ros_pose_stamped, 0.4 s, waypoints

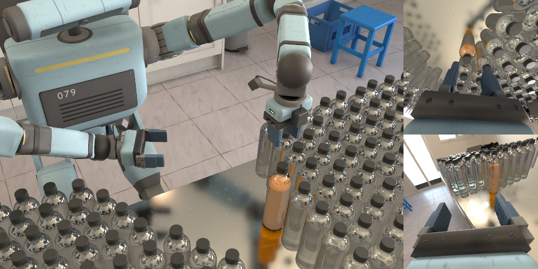R 423 108 161, 47 88 0, 88 -47 0, 90. L 655 329 300, 0 0 -100, -9 100 0, 46. Camera 1254 -199 951, -68 35 -64, 46 89 1
right_pose: {position: {x: 0.4226, y: 0.1084, z: 0.1608}, orientation: {x: -0.605, y: -0.363, z: -0.606, w: 0.366}}
right_gripper: {position: 0.0901}
left_pose: {position: {x: 0.6552, y: 0.3289, z: 0.2999}, orientation: {x: -0.046, y: 0.999, z: 0.001, w: 0.000}}
left_gripper: {position: 0.0461}

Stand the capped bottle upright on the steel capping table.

right_pose: {position: {x: 0.4227, y: 0.1084, z: 0.1608}, orientation: {x: -0.607, y: -0.363, z: -0.607, w: 0.362}}
left_pose: {position: {x: 0.6538, y: 0.3287, z: 0.3014}, orientation: {x: -0.045, y: 0.999, z: 0.000, w: -0.001}}
